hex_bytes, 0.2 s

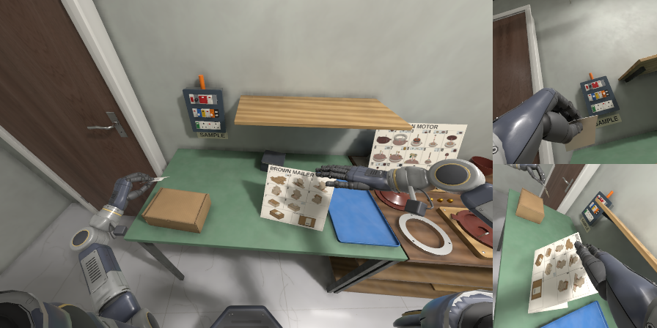R 310 433 318, -11 99 13, -72 -17 67, 29, tips 55 104 74, 27 143 97, 4 153 101, -18 145 97, -40 120 88. L -373 477 420, 44 39 81, 11 87 -48, 0, tips 15 -40 124, 22 -50 125, 4 -51 126, -12 -52 120, -28 -49 110. Base. Head 0 43. Camera 671, 0 68 73, 100 0 0

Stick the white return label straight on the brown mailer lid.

91C9D18CC8087B374AB1780080080080080080080080080080080080080080080094888681482395C8C5FFF800800800800800800800800800800800800800800800800800800800800
